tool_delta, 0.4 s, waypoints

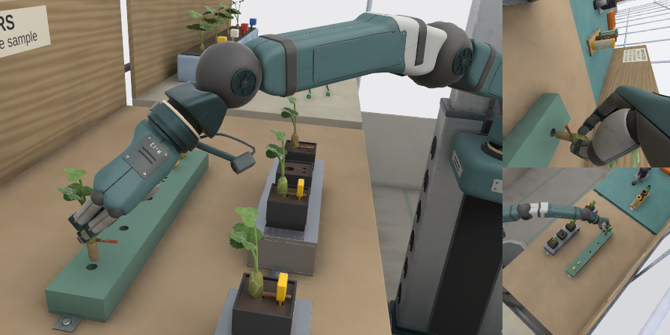R -169 290 449, -59 78 21, -34 0 -94, 2, tips 15 34 124, 16 59 125, 7 44 70. Base. Camera 1199, 2 41 91, 100 -5 0

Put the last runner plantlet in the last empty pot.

R473461426500500500498t500504499i500496499m500500499 B500500500
